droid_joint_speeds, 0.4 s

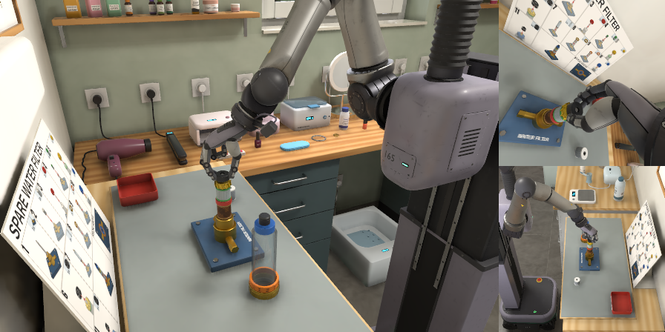R joints 164 7 15 125 -76 -30 98, 464 -126 190, -1 0 -100, 92 -39 -1, 21, tips 14 21 104, 20 54 105, 5 55 105, -9 34 50. Torso joints 790. Base. Camera 652 501 533, -33 -83 -45, -93 37 -1

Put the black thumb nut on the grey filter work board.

[-0.26, 1.23, 0.27, -0.16, 0.48, -0.11, -2.57, 0.92, 0.000, 0.000, 0.000, 0.000, 0.000, 0.000, 0.000, 0.000, 0.000, 0.000, 0.002, -0.004, 0.000, 0.000, 0.000, 0.000]
